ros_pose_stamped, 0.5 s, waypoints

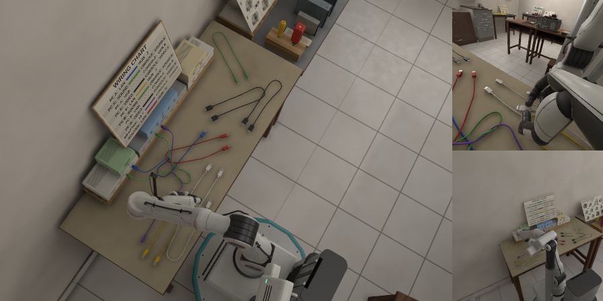R 430 -56 60, 12 -42 -90, -96 -28 0, 2, tips 25 49 154, 27 80 157, 9 64 89, -14 61 79, -31 59 72. Base. Camera 139 310 1973, 13 -31 -94, -85 -52 6
pose: {position: {x: 0.4305, y: -0.0558, z: 0.0603}, orientation: {x: 0.781, y: -0.583, z: 0.179, w: 0.136}}
gripper: {position: 0.0020}
thumb: {thumb_x: 0.0249, thumb_y: 0.0490, thumb_z: 0.1545}
index: {index_x: 0.0267, index_y: 0.0803, index_z: 0.1569}
middle: {middle_x: 0.0094, middle_y: 0.0643, middle_z: 0.0891}
ring: {ring_x: -0.0142, ring_y: 0.0607, ring_z: 0.0794}
little: {little_x: -0.0311, little_y: 0.0591, little_z: 0.0721}
base: {forward: 0.0000, left: 0.0000, turn_left: 0.000}

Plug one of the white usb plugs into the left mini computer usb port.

pose: {position: {x: 0.4810, y: -0.0252, z: 0.0813}, orientation: {x: 0.873, y: -0.430, z: 0.204, w: 0.110}}
gripper: {position: 0.0003}
thumb: {thumb_x: 0.0259, thumb_y: 0.0639, thumb_z: 0.1476}
index: {index_x: 0.0281, index_y: 0.0653, index_z: 0.1489}
middle: {middle_x: 0.0094, middle_y: 0.0636, middle_z: 0.0890}
ring: {ring_x: -0.0149, ring_y: 0.0604, ring_z: 0.0795}
little: {little_x: -0.0304, little_y: 0.0591, little_z: 0.0721}
base: {forward: 0.0000, left: -0.0003, turn_left: 0.000}
